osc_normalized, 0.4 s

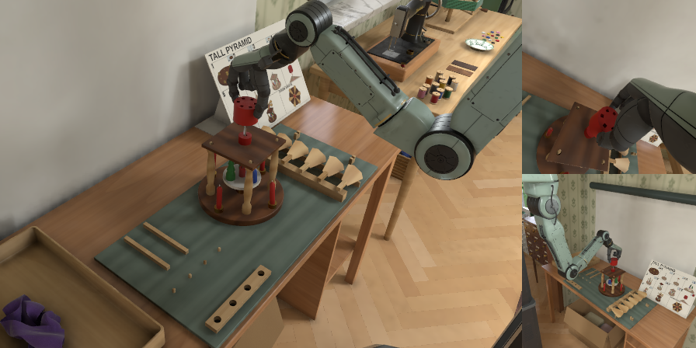R 624 81 291, 2 0 -100, 100 -8 2, 34, tips 19 22 149, 19 95 150, 8 54 76, -14 52 67. Base. Camera 30 777 821, 48 -62 -62, -75 -66 8

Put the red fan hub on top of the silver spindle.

[-0.002, 0.000, -0.001, 0.000, 0.000, 0.000, 0.37, 0.002, -0.015, -0.006, -0.002, 0.020, -0.001, 0.000, 0.000, 0.000, 0.000, 0.000, 0.000, 0.000, 0.000, 0.000]
